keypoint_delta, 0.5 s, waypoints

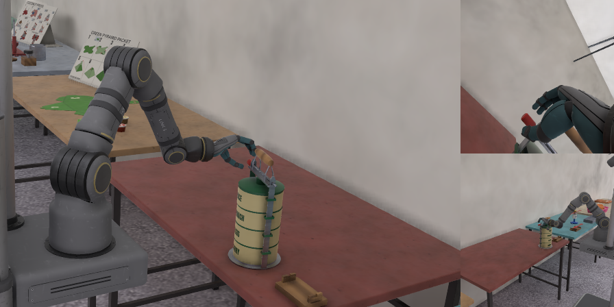R 88 576 1730, 72 65 25, 59 -76 27, 34, tips 13 16 105, 18 62 105, 4 62 105. Base. Camera 1589, 2 31 95, 100 -8 0

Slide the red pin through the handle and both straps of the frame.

R438434500497504498503497501t500501500i500499500m500500500 B500500500
